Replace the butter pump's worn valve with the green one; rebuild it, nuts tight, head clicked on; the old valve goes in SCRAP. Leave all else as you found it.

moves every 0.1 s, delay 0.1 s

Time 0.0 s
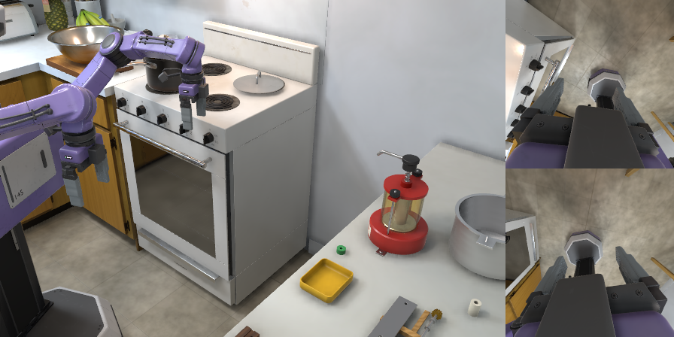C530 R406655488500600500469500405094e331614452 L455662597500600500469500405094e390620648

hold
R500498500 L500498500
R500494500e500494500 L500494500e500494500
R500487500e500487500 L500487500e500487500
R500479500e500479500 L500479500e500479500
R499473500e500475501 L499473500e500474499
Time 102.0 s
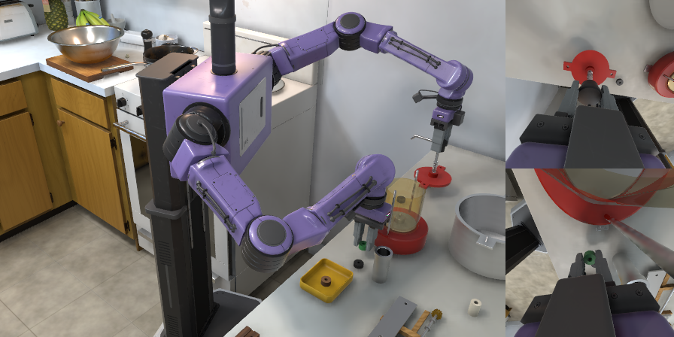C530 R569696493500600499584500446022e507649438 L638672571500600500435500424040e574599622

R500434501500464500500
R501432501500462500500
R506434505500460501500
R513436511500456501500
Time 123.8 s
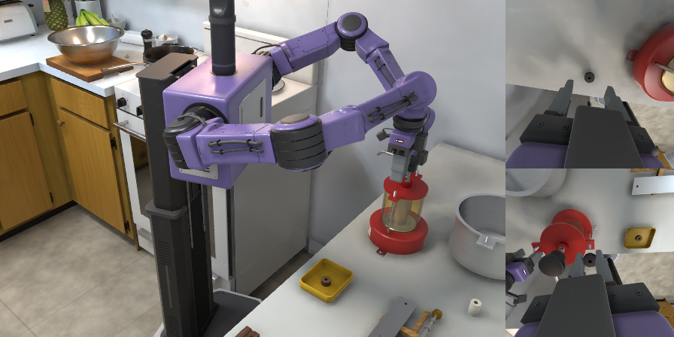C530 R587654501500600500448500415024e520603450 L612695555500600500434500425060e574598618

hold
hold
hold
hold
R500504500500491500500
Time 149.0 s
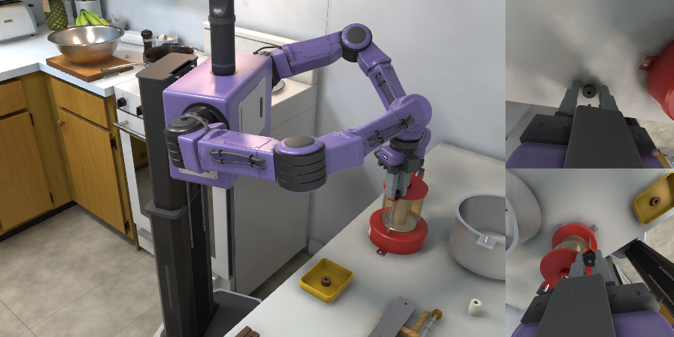C530 R587667501500600500401500485022e521614448 L612709555500600500434500424040e577606615

R500500500500575500500e502512500
R500500500500575501500
R501500500500575501500
R501500499500575501500e502514501
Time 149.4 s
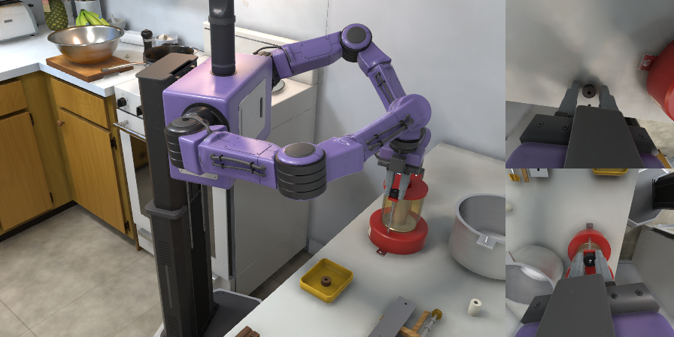C530 R586667501500600500425500566022e522618448 L612709555500600500434500424040e577606615

R501500499500575500500
R501500499500575500500
R501500499500575500500e502516501
R501500499500575500500
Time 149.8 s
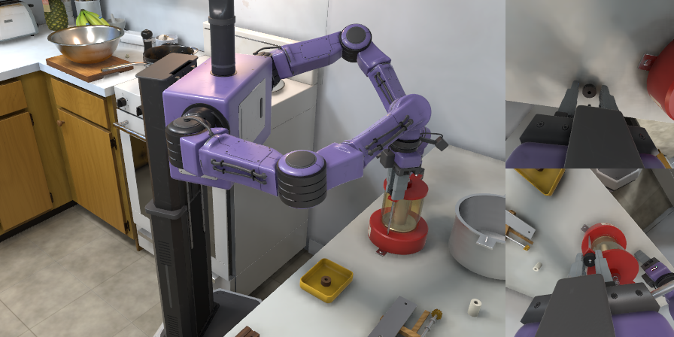C530 R586667501500600500503500600022e522623448 L612709555500600500434500424040e577606615

R501500499500575500500
R501500499500575500500
R501500498500575500500
R501500498500576500500e502520505
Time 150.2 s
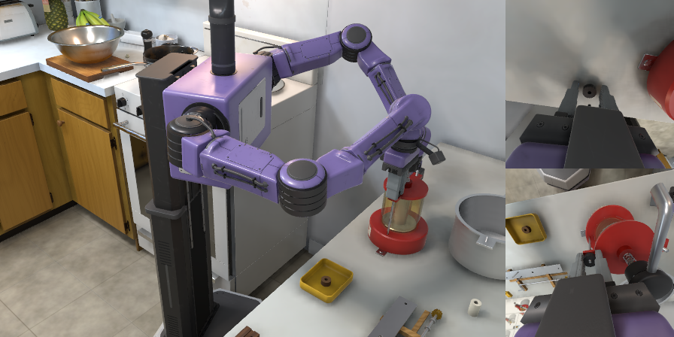C530 R586667501500600500579500561022e523628449 L612709555500600500434500424040e577606615

R501500498499576500500
R501500498499575500500
R501500498500575500500
R500501498500575500500
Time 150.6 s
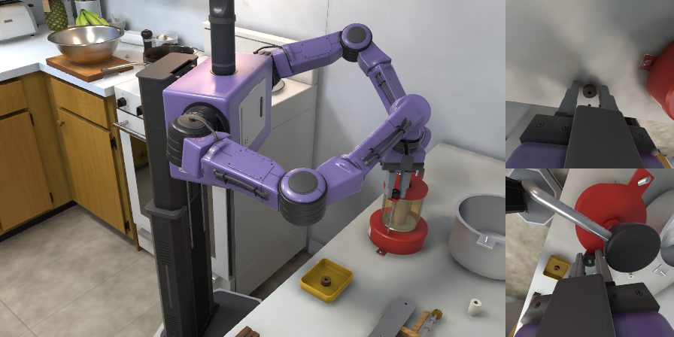C530 R587667501500600500599500489022e523633450 L612709555500600500434500424040e577606615

R500501498500575500500
R500501498500575500500
R500501498500575500500
R500501498500575500500
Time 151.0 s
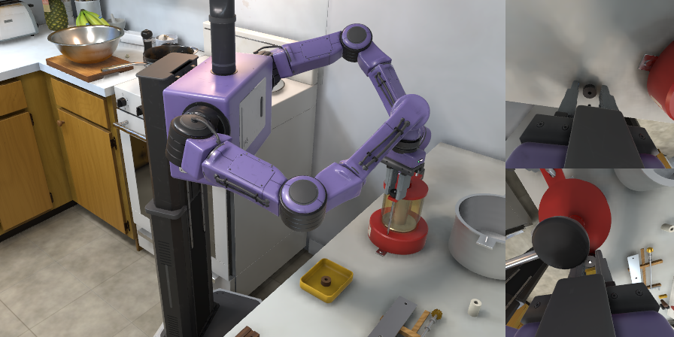C530 R587667501500600500545500411022e524640453 L612709555500600500434500424040e577606615

R500501498500574500500
R500501498500570500500
R500501499500551500500
R500501499500528500500
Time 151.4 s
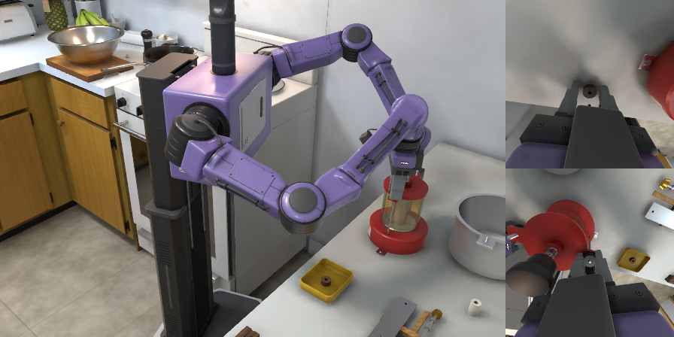C530 R587667501500600500474500403022e524644455 L612709555500600500434500424040e577606615

hold
hold
hold
R500501499500500500512 L500500500500500500460
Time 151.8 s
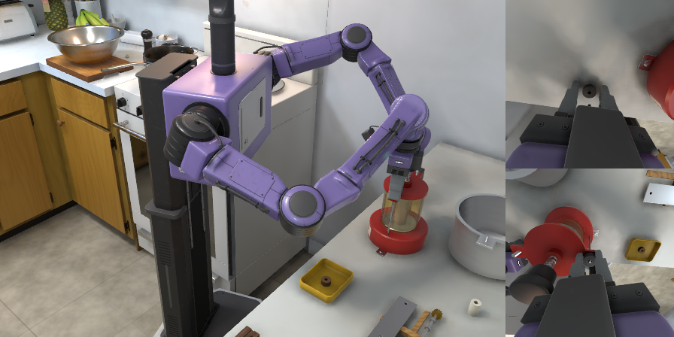C530 R587667501500600500459500409022e524647457 L612709555500600500434500424040e577606615

hold
hold
hold
R499498501500498500500 L500498500500499500500
R499490501500491500500 L500488500500494500500
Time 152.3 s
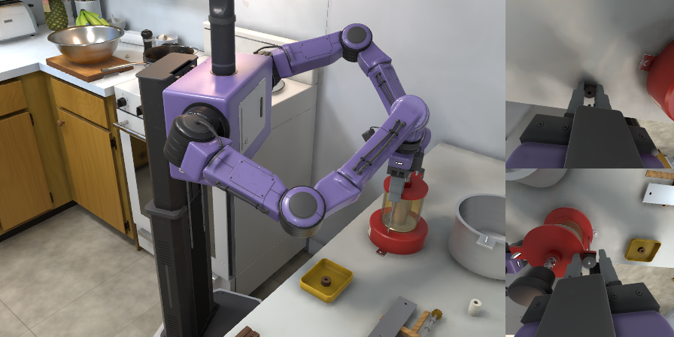C530 R587667501500600500459500409034e524647457 L612709555500600500434500425022e577605615

R500478500500481500500 L500475500500487500500
R500463500500469500500 L500457500500478500500
R498451499500459500500 L499443500500471500500e485465508
R490450491500455500500e498451482 L499433500500467500500e482462507
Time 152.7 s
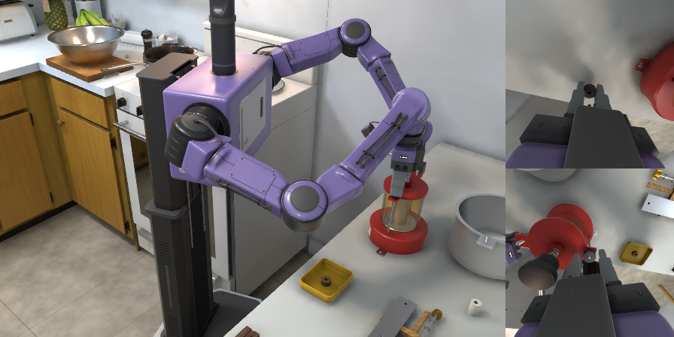C530 R587659501500600500482500402034e526638455 L612699555500600500448500414022e574597616

R479457480500456500500e486453470 L499430500500465500500e479461505
R468471468500464500500e472463457 L500429500500464501500e477461502
R459483459501471500500e461474452 L499428498500463501500e476462500
R455492454501477501500e454481451 L499428497501463501500e475464496
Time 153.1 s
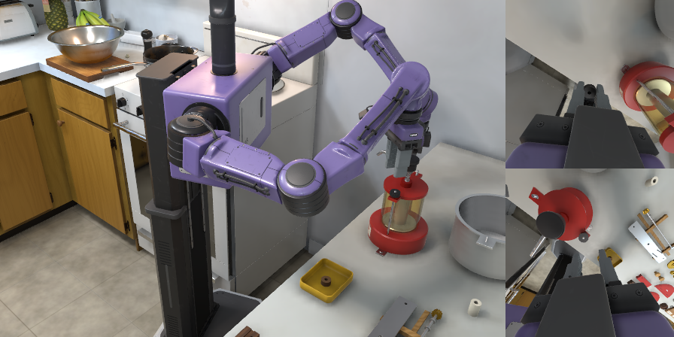C530 R580646494501600499530499405034e518624443 L612676555500600499487499401022e567584618

R453495453500479501500e449487454 L499429494501462500500e475466491
R452496454500479501500 L498436482500459500500e477470478
R452496454500479501500 L496446467500456500500e480474464
R453496454500479501500 L493464450500456500500e485483449
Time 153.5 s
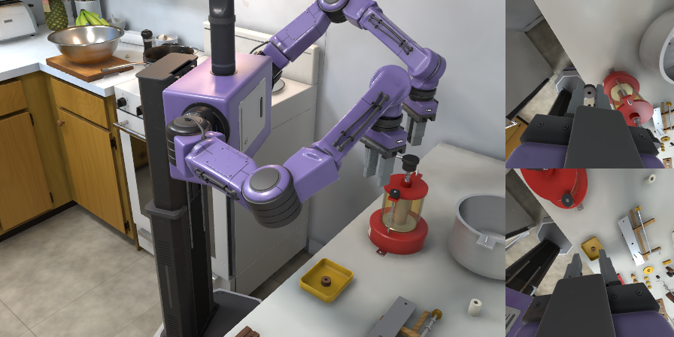C530 R564644479500600500554500416034e500621429 L611653552500600500532500405022e559573612

R455496454500480501500 L492480438500458500500e490492441
R462497461500484501500 L492499437500461500500
R471498470499488501500 L493512445499463500500
R482499483499493501500 L496522464499469500500
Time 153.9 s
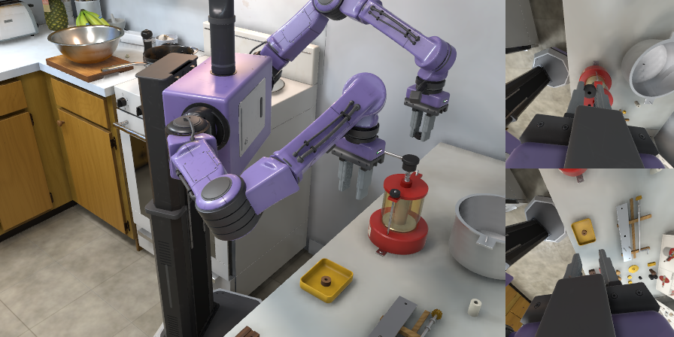C530 R549642464500600500571500430034e483620422 L608646532500600501573501432022e556572592

L499526482499477500500
L500521495499487500500
R500500501500500500500
R500500500 L500504501500498500500
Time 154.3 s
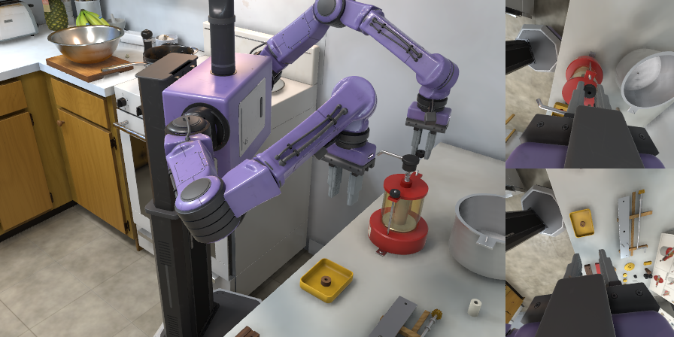C530 R546642462499600500574500433034e480619421 L607654525500600500588500453022e555574586

hold
L500500500
hold
L501502500500496500500
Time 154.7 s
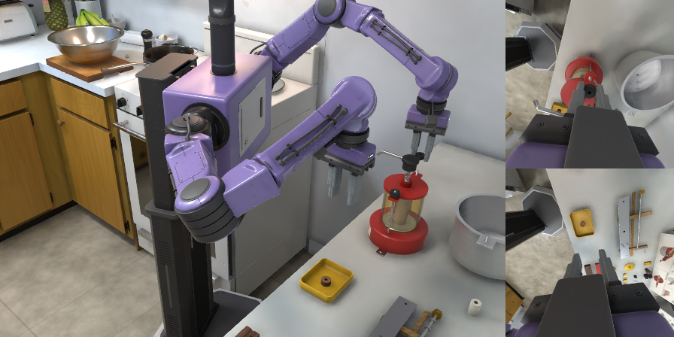C530 R546642462500600500574500433034e480619421 L607654525500600500589500454022e555574586

L500504500500488500500
L500507500500480499500
L500509500500474499500e496500493
L500510499500471500500e497501492
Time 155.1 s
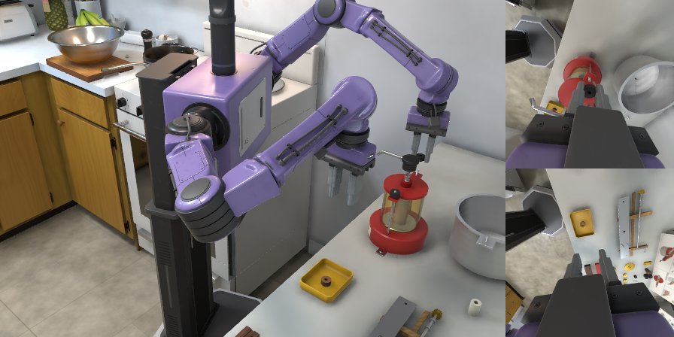C530 R546642462500600500574500433034e480619421 L607656525500600500595500467022e554574584

L501511500500470500500
L501511500500474500500
L501510501500481500500
L500509500500489500500
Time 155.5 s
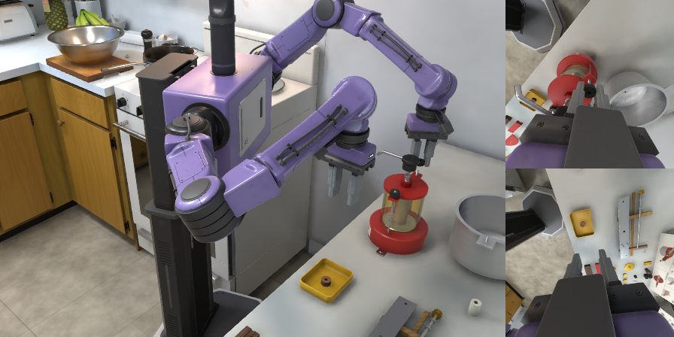C530 R546642462500600500574500433034e480619421 L608660525500600500600500500022e553574581

L500511500
L499513500
L499515500
L500512500
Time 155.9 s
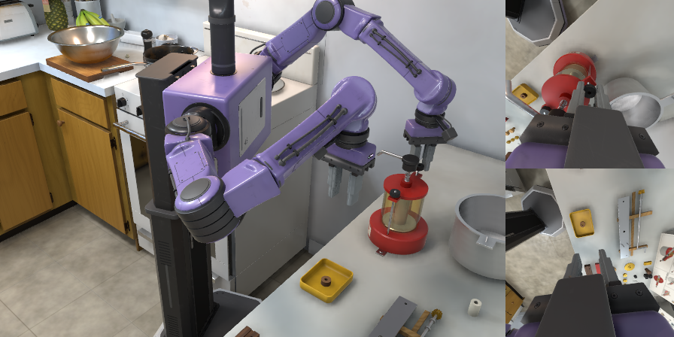C530 R546642462500600500574500433034e480619421 L608663525500600500600500507022e553575580

L501510500
hold
hold
hold
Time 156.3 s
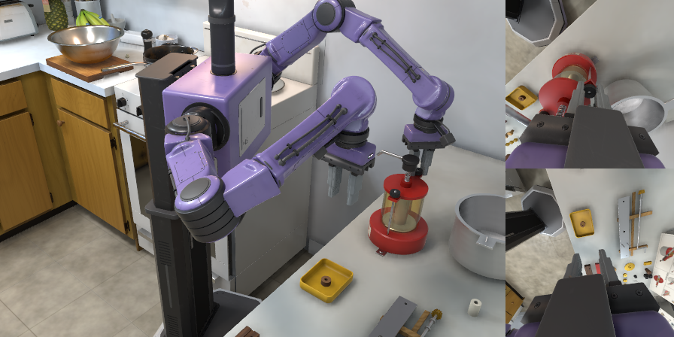C530 R546642462500600500574500433034e480619421 L607666525500600500600500506022e554576579

L501501500500524500500
L501501500500549500500e513505517
L500501500499568500500
L500501500499574500500
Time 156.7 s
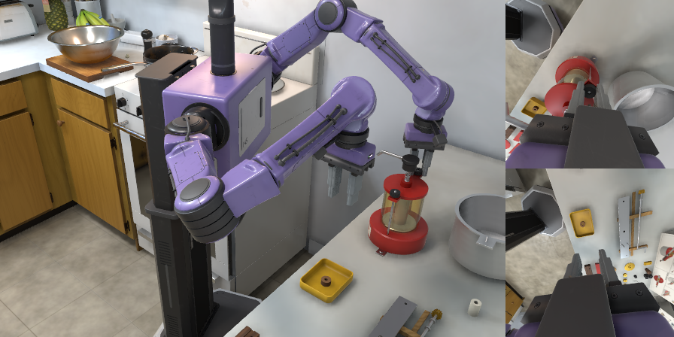C530 R546642462500600500574500433034e480619421 L608666525500600501593500464022e557577583

L500501500500575500500e520512523
L500501500500576500500
L500501500500576501500
L500501500500576501500e519518520
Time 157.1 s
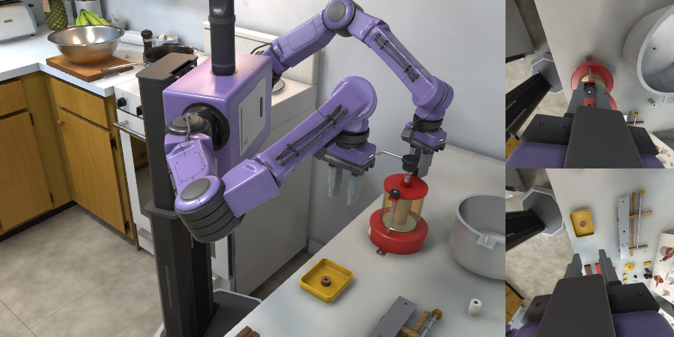C530 R546642462500600500574500433034e480619421 L608666525501600500533500405022e563581590

L500501500500576501500
L500501500500576501500
L500501500500576501500e516522517
L500501501500575500500
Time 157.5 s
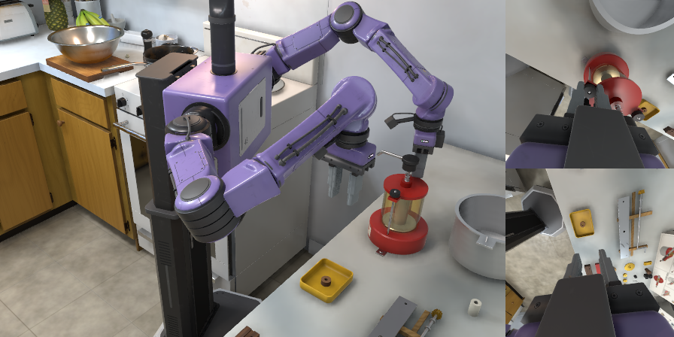C530 R546642462500600500574500433034e480619421 L608666525501600500448500415022e569587596

L500501501500575500500e515524515
L500501501500576500500
L500501501501576501500e512525511
L500501501501576500500
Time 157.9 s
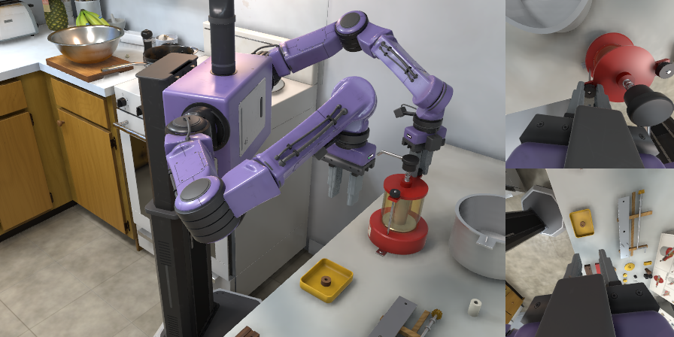C530 R546642462500600500574500433034e480619421 L608666525501600500401501486022e573595601

L500501501501576500500
L500501501500576500500e509522507
L500501501501575500500
L500501501501575500500e508525505
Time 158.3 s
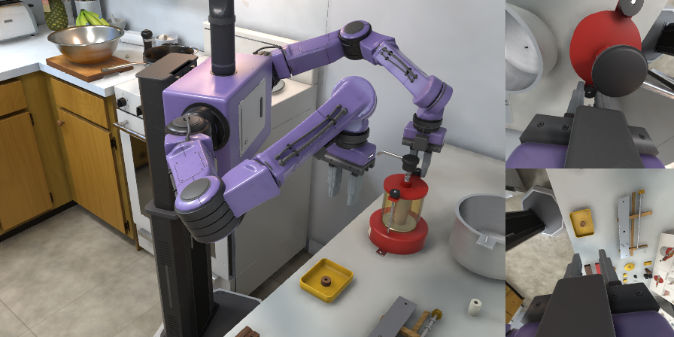C530 R546642462500600500574500433034e480619421 L607666525501600500426501567022e576602603

L501501501501575500500
L501501501501576500500e506524504
L501501501501576500500
L501500501501576500500e505524501
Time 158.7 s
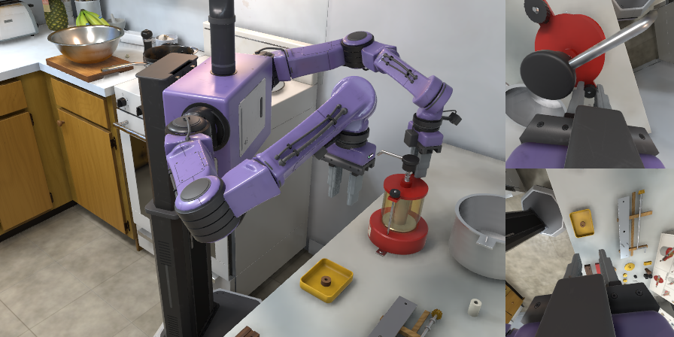C530 R546642462500600500574500433034e480619421 L607666525500600500504500600022e578609604

L501500500501576500500
L501500500500576500500
L501500500500575500500e503523498
L501500500500575500500
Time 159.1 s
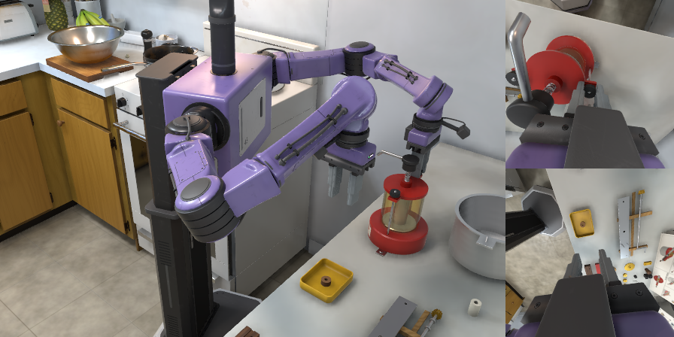C530 R546642462500600500574500433034e480619421 L607666525500600500580500560022e580617604

L501500500500575500500
L501500500500571500500e501520497
L500500500500551500500
hold
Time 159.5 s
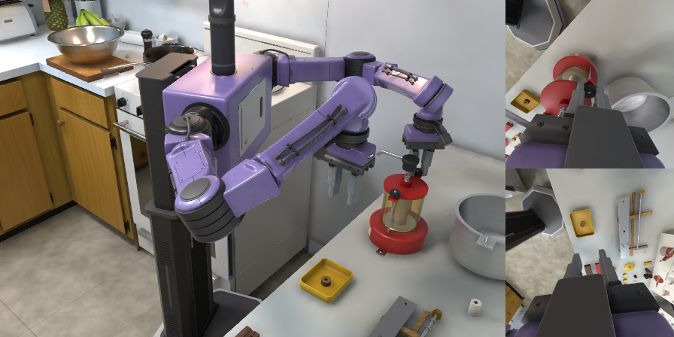C530 R546642462500600500574500433034e480619421 L608666525500600500599500484022e580623604

hold
L500500500500502500500
hold
hold
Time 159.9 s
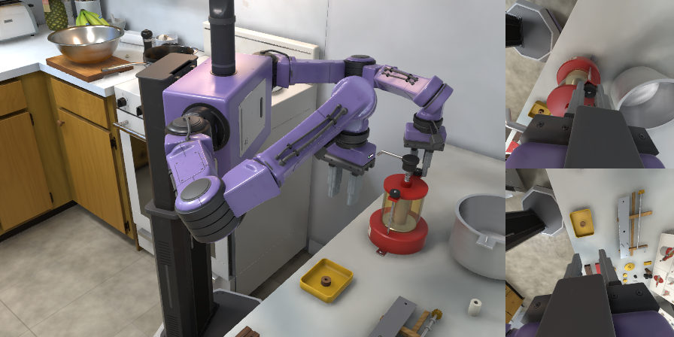C530 R546642462500600500574500433034e480619421 L608666525500600500597500476022e580624604

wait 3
L500501500
hold
hold
L501501500500499500510
L501501500500494500500
L500501500500475500500
L500500500500453500500e500486500
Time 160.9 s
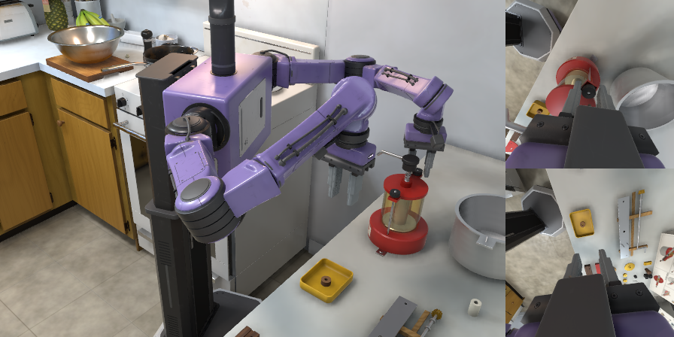C530 R546642462500600500574500433034e480619421 L608666525500600500599500484032e580623604

L499499500500436500500
L500499500500428500500e499482501
L500499500500426500500
L500500500500425500500e498481500
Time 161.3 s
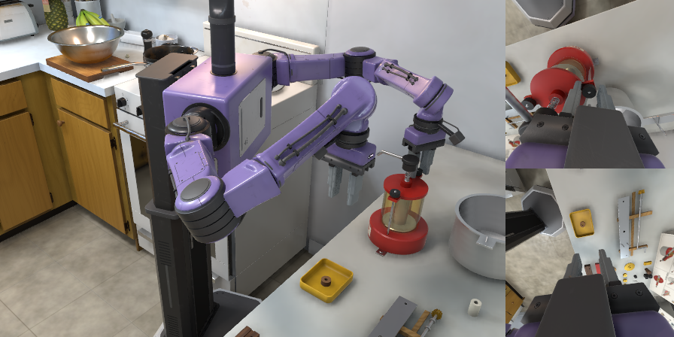C530 R546642462500600500574500433034e480619421 L608666525500600500581500558032e580617604

L500500500500425500500
L500500500500425500500e496479500
L500499500500425500500
L500500501500425500500e496481498
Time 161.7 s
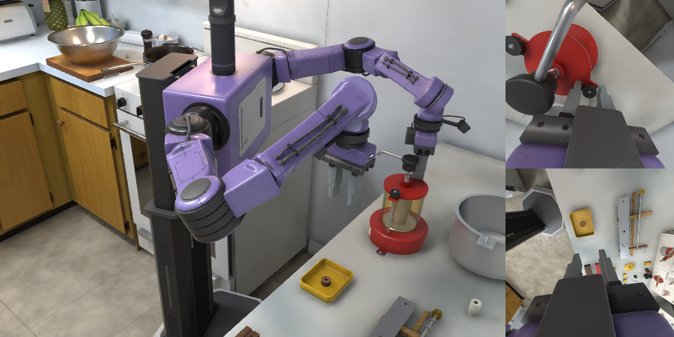C530 R546642462500600500574500433034e480619421 L608666525500600500507500600032e579610604

L500500501500425500500
L500500501500425500500e495481497
L500499500500425500500
L500499500500426500500e493479494
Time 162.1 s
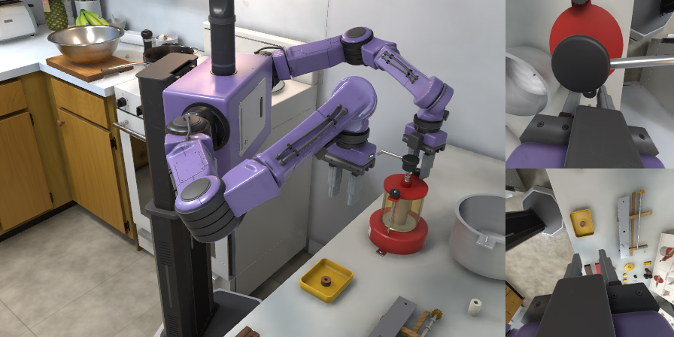C530 R546642462500600500574500433034e480619421 L608666526500600500427500569032e577603603

L500499500500426500500
L500500500500425500500e491479492
L500500500500425500500
L500500500500425500500e490480490
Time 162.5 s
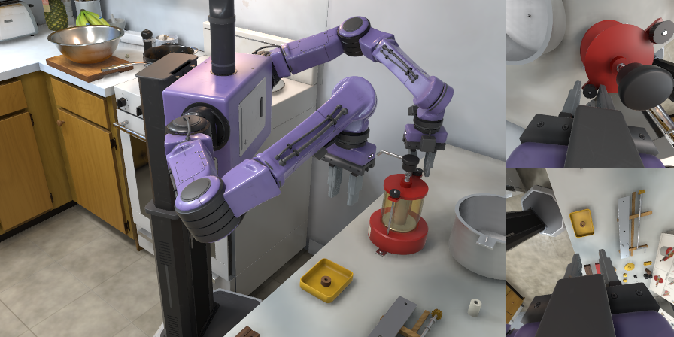C530 R546642462500600500574500433034e480619421 L608666525500600500401500488032e574595600

L500499500500425500500
L500499500500425500500e488481488
L500499500500425500500
L500500500500426500500
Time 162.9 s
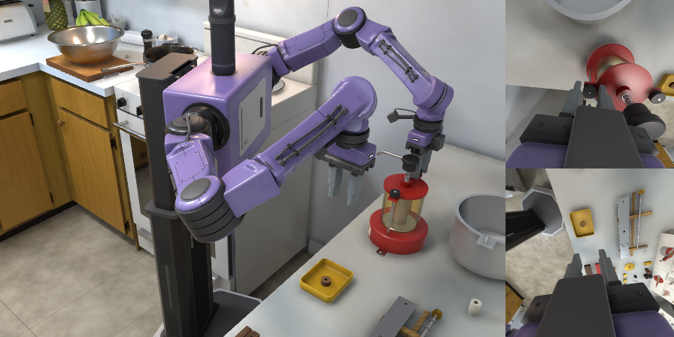C530 R546642462500600500574500433034e480619421 L608666525500600500446500416032e569588596

L500500500500426500500e485481485
L500500501500426500500
L500499501500425500500e485484484
L500499501500425500500
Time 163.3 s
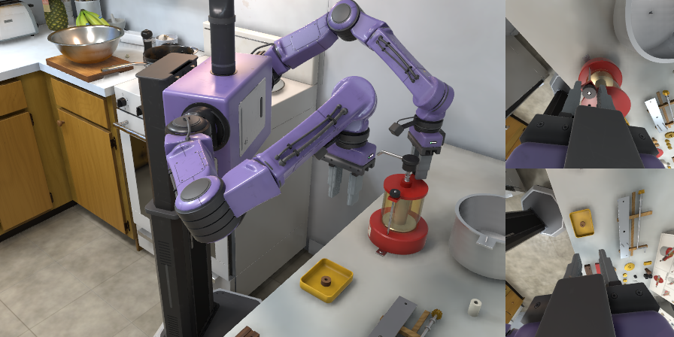C530 R546642462500600500574500433034e480619421 L608666526500600500530500405032e564582591

L500499500500425500500
L500500500500425500500e481488479
L500500500500425499500
L500500500500429499500
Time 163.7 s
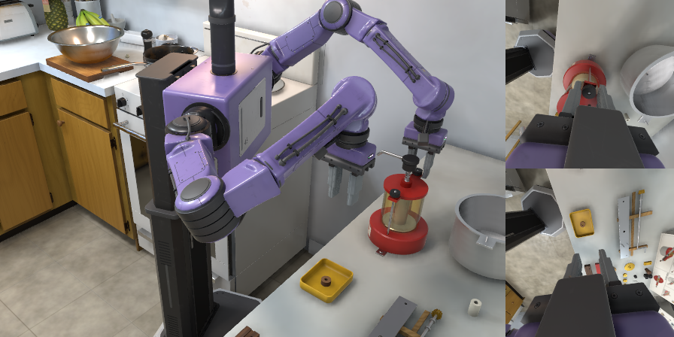C530 R546642462500600500574500433034e480619421 L608666525500600500593500463032e558577584

L500499500500450500500e488495486
L500499500500474500500
hold
hold
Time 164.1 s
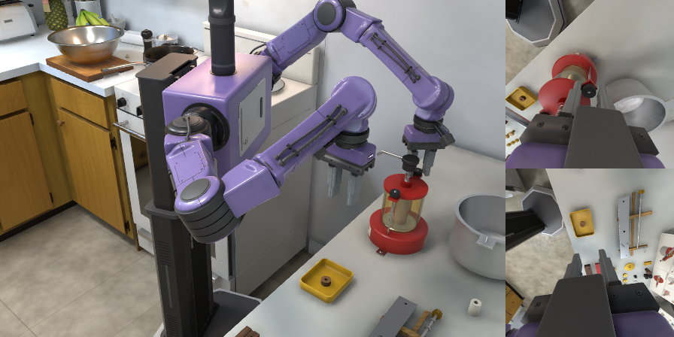C530 R546642462500600500574500433034e480619421 L608666525500600500600500506032e554576580

L500500500500500500500
hold
L500500500500501500468
L500500500500502500500
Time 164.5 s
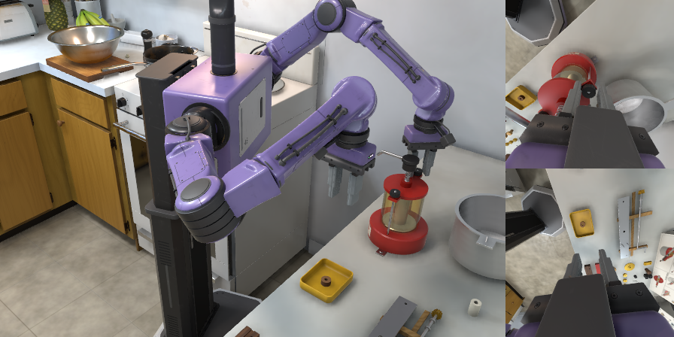C530 R546642462500600500574500433034e480619421 L607666525500600500600500506024e554576580

L501500501500515500500
L500500501500536500500
L500500501500557500500e515506518
L500500501500569500500
